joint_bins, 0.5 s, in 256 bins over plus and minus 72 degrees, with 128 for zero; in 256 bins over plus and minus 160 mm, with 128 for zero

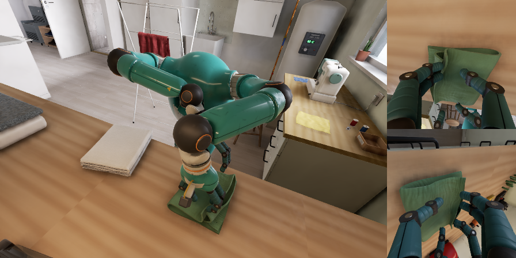R joints 137 23 -87 83 92 -48 7, 499 258 65, 26 55 -79, -4 82 56, 30, tips 0 -24 145, 12 23 146, -12 23 146. L joints 131 56 -95 61 -74 100 -61, 622 260 56, -11 16 -98, -5 -99 -16, 31, tips 0 25 145, 12 -24 146, -12 -23 147. Torso joints 358. Camera 882 310 483, -75 -28 -60, -40 91 8

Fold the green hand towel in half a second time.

128 116 131 112 130 125 123 121 128 116 128 128 139 128 128 140 128 126 134 128 126 126 128 120 121 128 139 128 128 116 128 128 116 128 128
